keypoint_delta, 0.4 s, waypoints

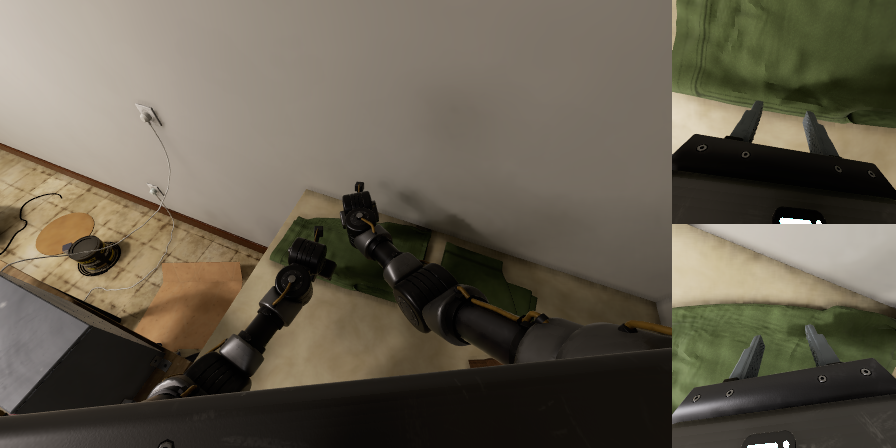R 83 766 536, 12 92 37, 97 -18 13, 58. L -52 768 367, 6 96 29, 92 6 -39, 57. Base. Head -5 55. Camera 1630, 0 82 57, 100 0 0

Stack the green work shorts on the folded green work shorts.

R504502504500500502502504488 L513502500502499497502501497
